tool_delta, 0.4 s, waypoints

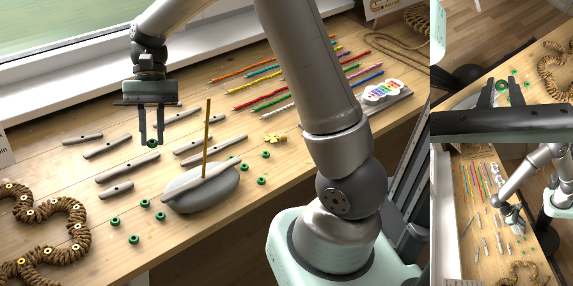R -86 650 762, 9 73 -68, -99 0 -13, 22. Base. Camera 1617, 4 65 76, 100 -7 0

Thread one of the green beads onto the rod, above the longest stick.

R528458446475500526478 B500500500
